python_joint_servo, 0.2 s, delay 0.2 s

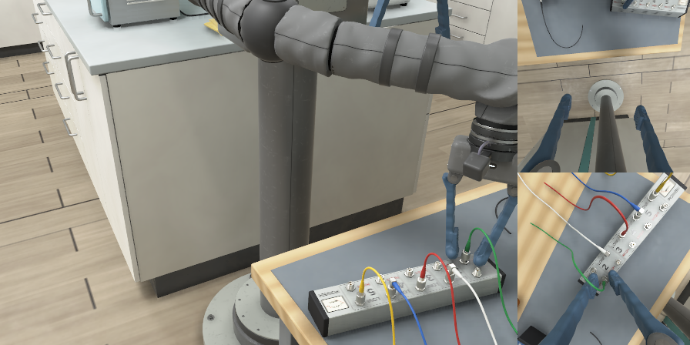R joints 84 6 -89 48 -139 105 60, 702 -86 57, 11 -14 -98, -77 -63 0, 20. L joints 113 19 -92 106 -102 109 -142, 416 2 262, 0 0 -100, -24 -97 0, 124. Camera 1103 -607 546, -77 37 -52, 43 90 -1
right.servo_j([1.464, 0.107, -1.545, 0.833, -2.419, 1.840, 1.043])
right.gripper.move(0.020)
left.servo_j([1.972, 0.338, -1.601, 1.858, -1.788, 1.898, -2.479])
left.gripper.move(0.124)

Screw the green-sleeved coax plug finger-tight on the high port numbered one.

right.servo_j([1.463, 0.253, -1.552, 1.023, -2.235, 1.628, 0.066])
right.gripper.move(0.021)
